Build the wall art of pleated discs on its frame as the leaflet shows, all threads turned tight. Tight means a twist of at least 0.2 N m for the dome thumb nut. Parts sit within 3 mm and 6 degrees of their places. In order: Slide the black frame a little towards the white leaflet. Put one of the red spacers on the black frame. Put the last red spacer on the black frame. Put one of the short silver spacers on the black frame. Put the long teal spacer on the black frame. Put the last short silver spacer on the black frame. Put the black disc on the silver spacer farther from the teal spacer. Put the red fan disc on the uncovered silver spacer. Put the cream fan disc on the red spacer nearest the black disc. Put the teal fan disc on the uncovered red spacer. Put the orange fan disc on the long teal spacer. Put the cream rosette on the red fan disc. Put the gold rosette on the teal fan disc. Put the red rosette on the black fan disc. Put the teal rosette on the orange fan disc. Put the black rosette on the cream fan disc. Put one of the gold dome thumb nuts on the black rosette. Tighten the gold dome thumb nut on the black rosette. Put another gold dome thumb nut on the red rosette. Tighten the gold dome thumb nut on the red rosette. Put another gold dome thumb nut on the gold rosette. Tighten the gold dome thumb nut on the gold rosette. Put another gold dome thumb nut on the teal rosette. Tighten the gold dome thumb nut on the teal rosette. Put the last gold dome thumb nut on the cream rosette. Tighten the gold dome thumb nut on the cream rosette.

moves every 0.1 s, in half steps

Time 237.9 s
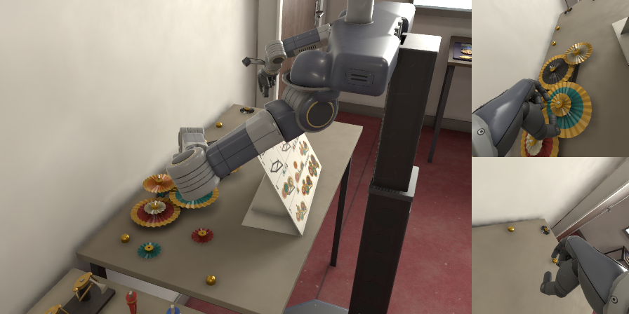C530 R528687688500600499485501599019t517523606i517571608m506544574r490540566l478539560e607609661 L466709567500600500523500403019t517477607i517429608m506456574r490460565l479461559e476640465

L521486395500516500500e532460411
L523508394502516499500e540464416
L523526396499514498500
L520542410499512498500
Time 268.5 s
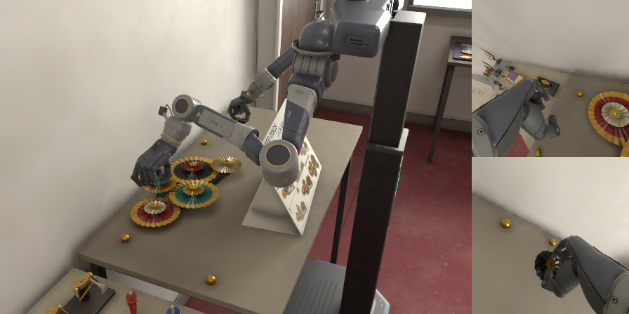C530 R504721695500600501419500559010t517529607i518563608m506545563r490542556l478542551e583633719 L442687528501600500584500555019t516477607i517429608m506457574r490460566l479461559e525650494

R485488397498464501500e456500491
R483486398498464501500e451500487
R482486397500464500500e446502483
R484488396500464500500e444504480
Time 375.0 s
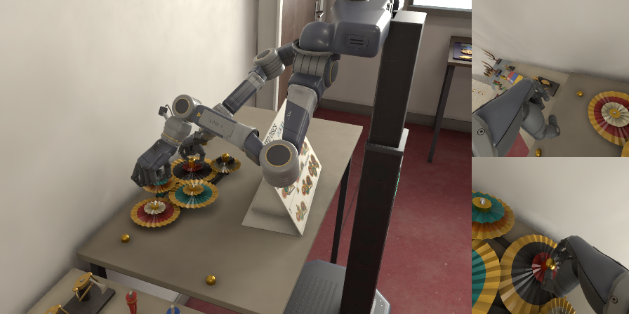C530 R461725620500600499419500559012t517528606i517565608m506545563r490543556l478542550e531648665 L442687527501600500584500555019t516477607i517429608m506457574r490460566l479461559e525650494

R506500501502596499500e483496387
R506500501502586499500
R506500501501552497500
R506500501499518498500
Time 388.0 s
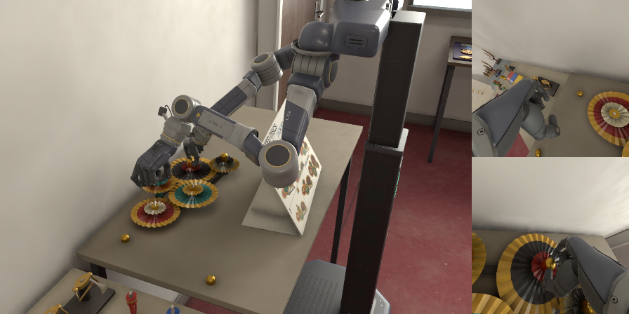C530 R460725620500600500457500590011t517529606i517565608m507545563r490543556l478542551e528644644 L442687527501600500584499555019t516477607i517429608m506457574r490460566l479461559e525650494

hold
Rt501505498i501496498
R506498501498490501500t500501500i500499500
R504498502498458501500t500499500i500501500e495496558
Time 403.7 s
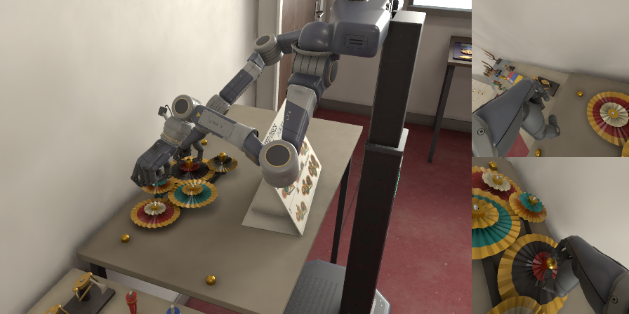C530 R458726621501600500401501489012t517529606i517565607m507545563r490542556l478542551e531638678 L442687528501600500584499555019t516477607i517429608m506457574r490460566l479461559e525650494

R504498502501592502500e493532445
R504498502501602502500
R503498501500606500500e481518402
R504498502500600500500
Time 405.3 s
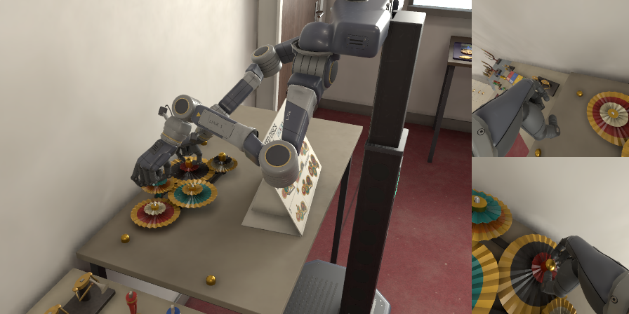C530 R458726621501600501409501542018t517524607i517569608m507545563r490542556l478542551e529644663 L442687528501600500584499555019t516477607i517429608m506457574r490460566l479461559e525650494

R503498501497394499500i500502500e519480591
R502496496498398501500m500499503r500499502l500499502
R502498496498416501500m500500506r500499506l500499503
R503498498498432501500m500500506r500499505l501498506e498474523
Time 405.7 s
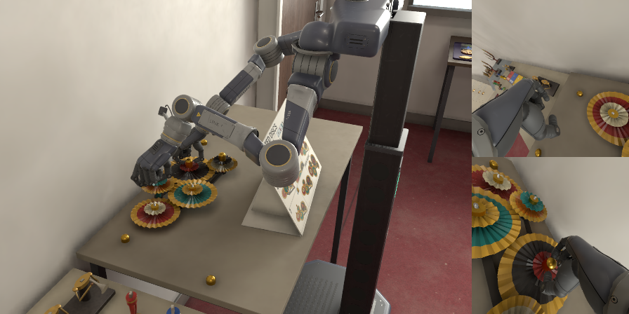C530 R458726621501600500403501475020t517523607i517570608m507545567r490541560l478541553e532640678 L442687528501600500584500555019t516477607i517429608m506457574r490460566l479461559e525650494

R500496500498444501500m500500506l500500504
R499496503498454501500m500499505r500500502l500500502
R501498502498458501500m500499504r500500502l500500502
R503498501500458500500r500500502
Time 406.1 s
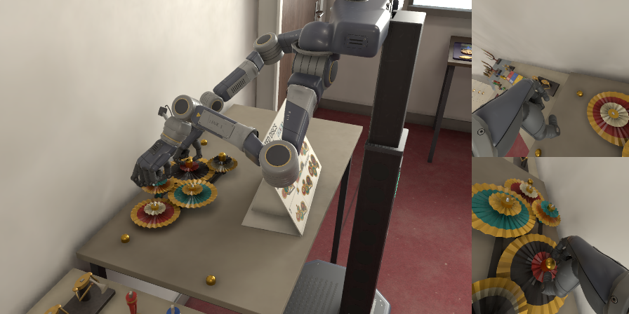C530 R457726621501600500418501443019t517523607i517570608m507544573r490540563l478540557e532638680 L442687528501600500584499555019t516477607i517429608m506457574r490460566l479461559e525650494

R504498499500454500500r500500502
R503498498500450500500r500500502l501500501
R503498498501442502500r500500502
R503498498501432502500
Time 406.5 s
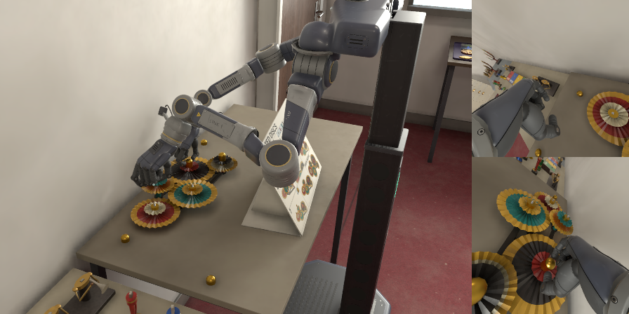C530 R457726620501600501447501415019t517523607i517570608m507544574r490540565l479540559e534646676 L442687528501600500584500555019t516477607i517429608m506457574r490460566l479461559e525650494

R503500498498442501500l500499501
R503498498498472501500
hold
hold
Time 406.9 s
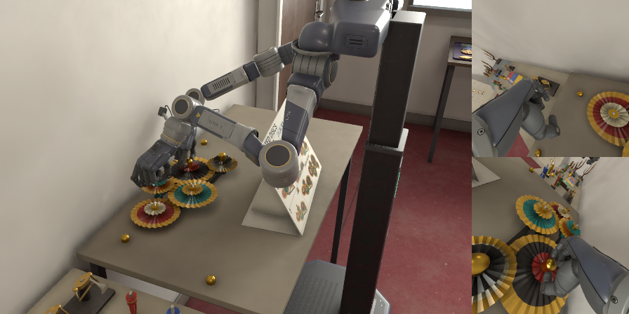C530 R457726620501600500464500407019t517523607i517570608m507544574r490540566l478539559e532647668 L442687527501600500584499555019t516477607i517429608m506457574r490460566l479461559e525650494

hold
R504498502
Rt500505499i500496500
Rt501511499i501491500
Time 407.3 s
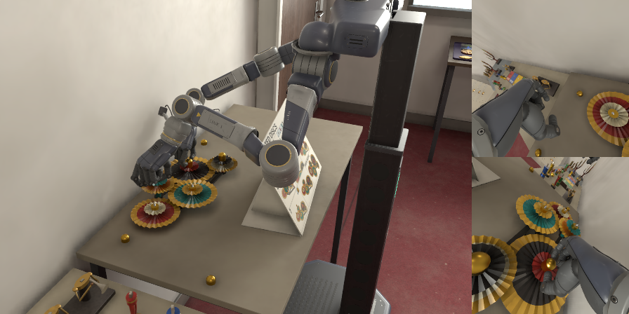C530 R457726620500600500464500407016t517525607i517568608m507544574r490540566l478539559e532646668 L442687528501600500584499555019t516477607i517429608m506457574r490460566l479461559e525650494

R503498501500504500500t500503499i500498499
R503498501500506500500t500503498i500497498m500500497r500500497l501501498
R503498501500504500500t500506497i501495496
R503498501500504500500t501506498i501494498m500500497r500500497l501501497
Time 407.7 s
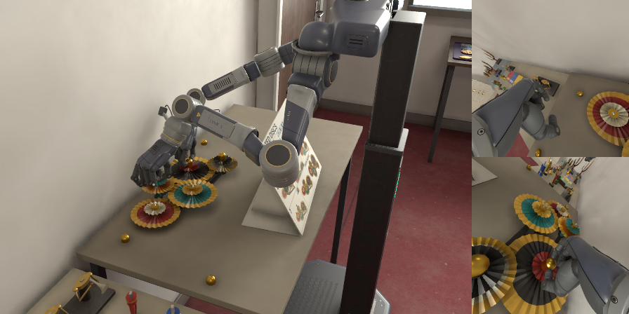C530 R457726620501600500461500408011t517529606i518566606m507544571r490540563l479540557e532647669 L442687528501600500584499555019t516477607i517429608m506457574r490460566l479461559e525650494

R503498501500510500500t501507498i501493498m500500497r500500497e502494511
R503498501501532502500m500500497l500500498e509494535
R504498502501554502500m500500497r500500497l500500498
R504498502498558501500t501508498m500500497l500500498
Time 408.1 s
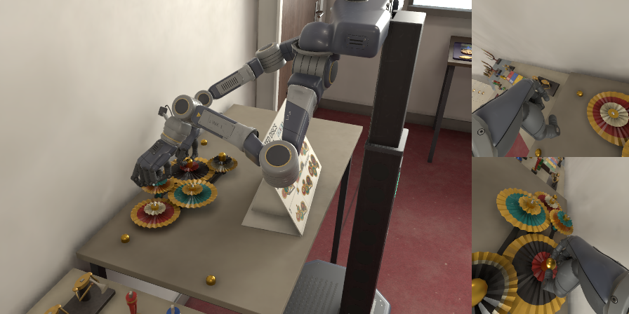C530 R457726620500600501437501423011t517529606i518565607m507544567r490540560l479540555e534645676 L442687528501600500584499555019t516477607i517429608m506457574r490460566l479461559e525650494

R503498501497552499500m500500497r500501497l500501498e490460521
R503498501500548500500
R503498501500544500500m500500497r500501498l500501498e479454497
R504498499499542498500e493482497
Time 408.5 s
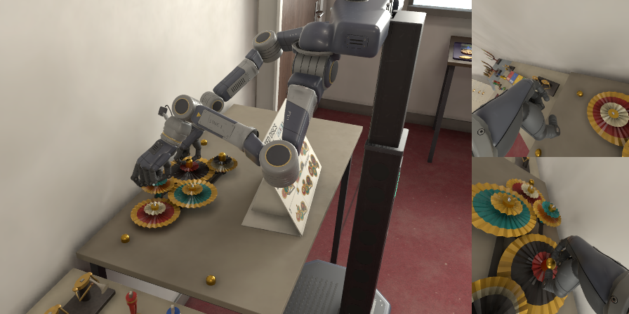C530 R457726621500600501416500445011t517529606i518565607m507544565r490541558l478541553e531636679 L442687527501600500584499555019t516477607i517429608m506457574r490460566l479461559e525650494

R504498499499544498500
R504500499499550498500m500501499r500501499l500501499e501514490
R504500499500562500500e510540486
R504498502500578500500
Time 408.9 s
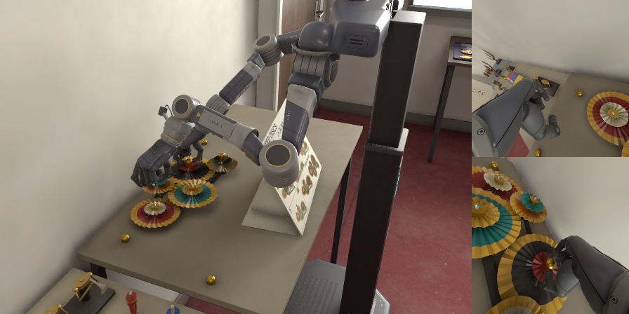C530 R458726621501600500401501487011t516529606i518565607m507545563r490542557l478542551e531639678 L442687528501600500584499555019t516477607i517429608m506457574r490460566l479461559e525650494

R504498502500592500500t502508497r499501499
R503498501500602500500e485526423
R503500501500608500500
R503500501502602499500
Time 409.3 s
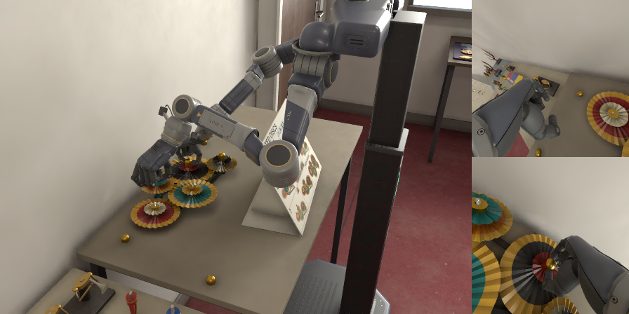C530 R458726620500600499414500551011t516529606i518565607m507545562r489543556l478542551e529645663 L442687528501600500584500555019t516477607i517429608m506457574r490460566l479461559e525650494

R506500501502588499500e488500391
R507500503502578499500
R507500503501562497500
R508500502501534497500
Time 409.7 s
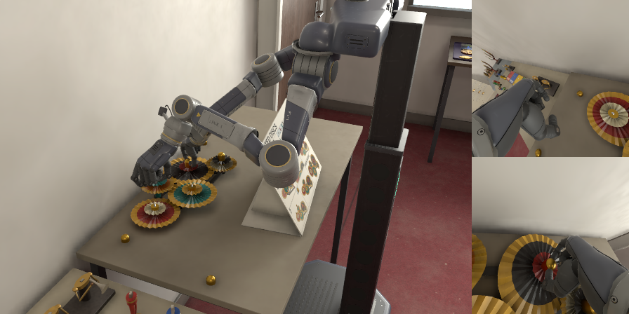C530 R458726620500600500457500590011t516529606i517565607m507545562r489543556l478542551e528645641 L442687527501600500584499555019t516477607i517429608m506457574r490460566l479461559e525650494

hold
Rt503507497i501494498
Rt502504498i500497499
Rt501503499i500498500m500500501l501499500
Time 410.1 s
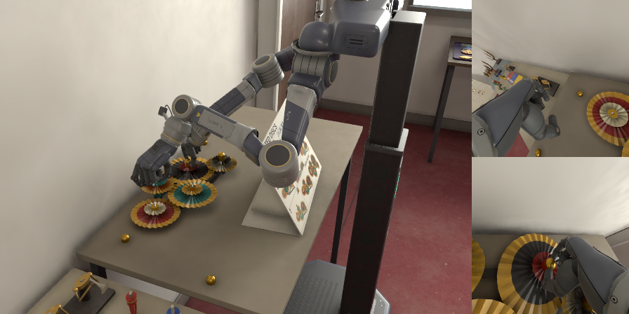C530 R458726620500600500459500591012t518529606i517566608m507545563r489543556l478542551e528644639 L442687528501600500584499555019t516477607i517429608m506457574r490460566l479461559e525650494

Rt501503499i500498499r500500501l501499501
R508500504m500500502
Rr500500501
hold
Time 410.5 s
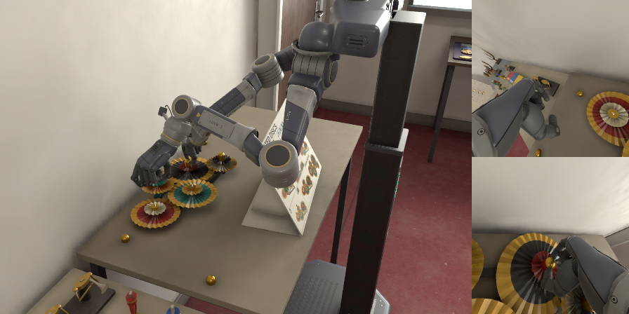C530 R458726620500600500459500591012t518529606i517566607m507545564r490543557l478541552e528645640 L442687527501600500584499555019t516477607i517429608m506457574r490460566l479461559e525650494

Ri500497499
Rt500504499i501496499
Rm500500499
Rt500502500i500499500
R504498502498494501500t500499500i500501500m500500501
R504498502498470501500t500498500i500502500m500500501
R502500503500442500500t500496501i500503500
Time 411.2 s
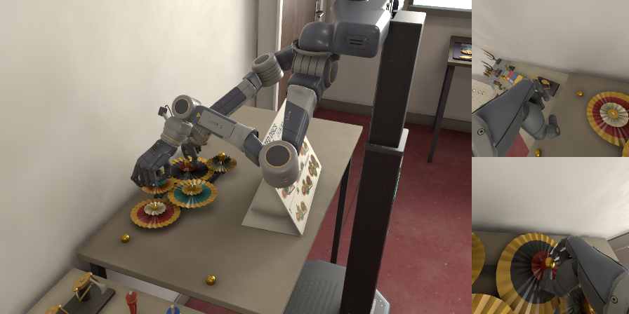C530 R459726620500600500450500587013t518527606i518567608m507545565r490543557l478541552e528645645 L442687527501600500584499555019t516477607i517429608m506457574r490460566l479461559e525650494

R502498503500424500500t499496500i499504500e503500596
R501498502498410501500i499503500
R501498502498400501500m500499504r500500502l500499502e515488603
R502498499500396500500m500500506r501497504l501497503
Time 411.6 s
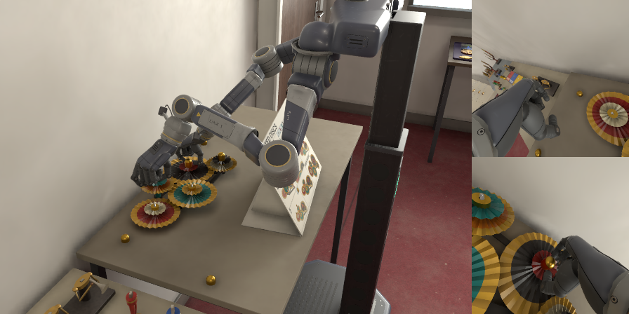C530 R458726621500600500407500537019t518523606i517571608m507544566r490542558l478541553e530644668 L442687528501600500584499555019t516477607i517429608m506457574r490460566l479461559e525650494

R500498500500398500500m500500506r501497504l501497504e516478571
R500498500497414499500m500500504r500498504
R499496498497430499500
R501496497498442501500l500500501e493476512
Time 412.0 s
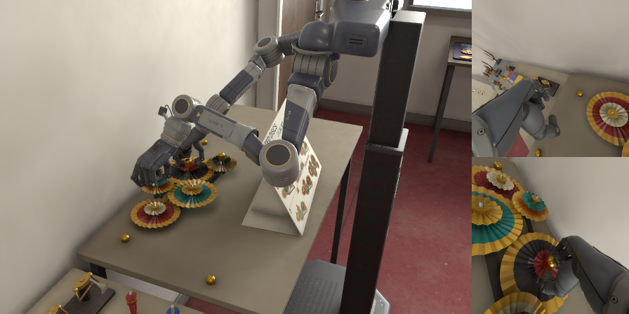C530 R458726621501600500404501472019t518523606i517572608m507544572r490539563l479538557e532640679 L442687528501600500584499555019t516477607i517429608m506457574r490460566l479461559e525650494

R500496500499452503500r500501501l500501501
R499498503501456502500r500501501
R501498502500456500500r500501501l500501501
R503498501498454501500t499500500m500500501r500500502l500500501
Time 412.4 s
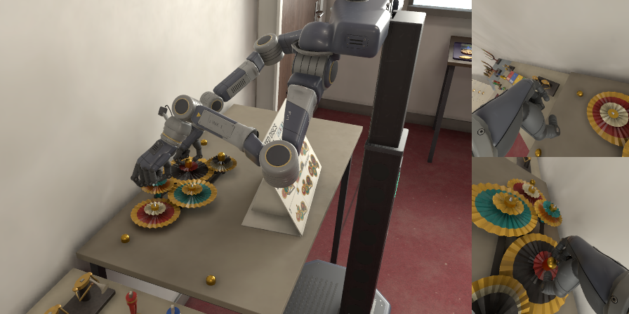C530 R457726621501600501419501441019t518523606i517571608m507544572r490540564l479539558e533640680 L442687527501600500584499555019t516477607i517429608m506457574r490460566l479461559e525650494

R504498499498452501500l500500502
R504498499500446500500m500500502
R502498499502436499500r500500501
R503500498500438500500
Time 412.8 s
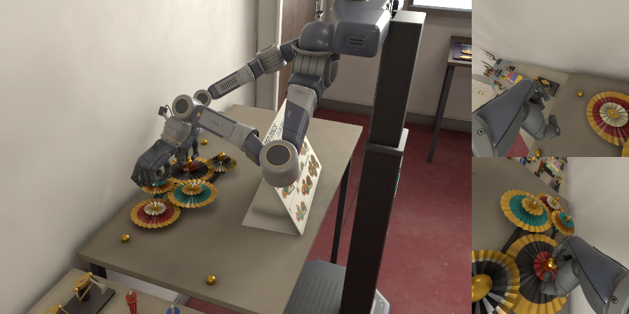C530 R457726621501600500449501414019t517523606i517571608m507544574r490540566l478539559e533647673 L442687528501600500584500555019t516477607i517429608m506457574r490460566l479461559e525650494

R505498497498462501500
R503498501
hold
hold
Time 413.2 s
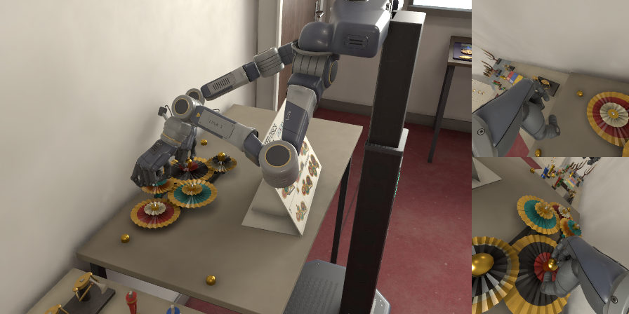C530 R457726620501600500465500407019t517523606i517571608m507544574r490540566l478539560e532647668 L442687527501600500584499555019t516477607i517429608m506457574r490460566l479461559e525650494

hold
hold
R500496500
R500496500
